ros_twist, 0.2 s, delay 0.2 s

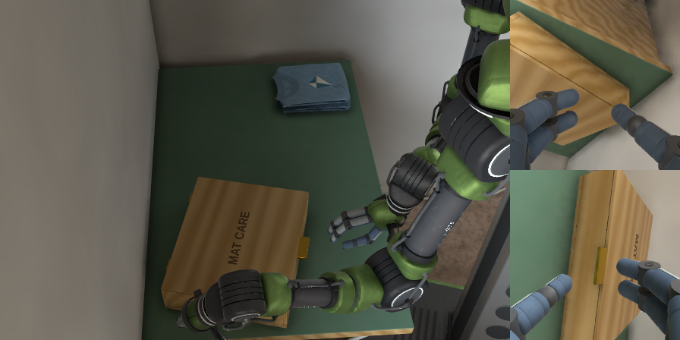R 293 141 130, 74 36 -57, 51 25 82, 42, tips 0 -30 145, 12 28 147, -12 29 147. L 517 421 174, 18 -45 -87, 80 58 -14, 30, tips 0 24 146, 12 -23 147, -12 -23 147. Base. Camera 228 1028 1349, 19 -64 -75, -96 -27 -1

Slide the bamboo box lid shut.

right_twist: {linear: {x: 0.000, y: 0.000, z: 0.000}, angular: {x: 0.00, y: 0.00, z: 0.00}}
right_gripper: {position: 0.042}
right_thumb: {thumb_x: 0.000, thumb_y: 0.000, thumb_z: 0.000}
right_index: {index_x: 0.000, index_y: 0.000, index_z: 0.000}
right_middle: {middle_x: 0.000, middle_y: 0.000, middle_z: 0.000}
left_twist: {linear: {x: 0.000, y: 0.000, z: 0.000}, angular: {x: 0.00, y: 0.00, z: 0.00}}
left_gripper: {position: 0.030}
left_thumb: {thumb_x: 0.000, thumb_y: 0.000, thumb_z: 0.000}
left_index: {index_x: 0.000, index_y: 0.000, index_z: 0.000}
left_middle: {middle_x: 0.000, middle_y: 0.000, middle_z: 0.000}
cmd_vel: {linear: {x: 0.000, y: 0.000}, angular: {z: 0.00}}
